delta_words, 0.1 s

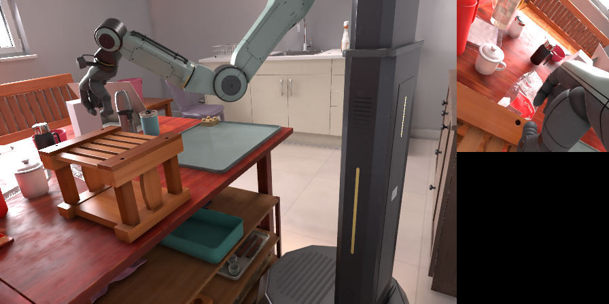R -419 219 958, 1 100 1, -80 0 60, 18, tips 22 30 129, 23 81 131, 8 53 90, -13 49 80. Base. Camera 469, -3 36 93, 100 9 0

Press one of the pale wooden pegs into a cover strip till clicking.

R right 19 down 8 away 47 cw 3 close 2t500501500i500498500m500499500r500500500 B500500500
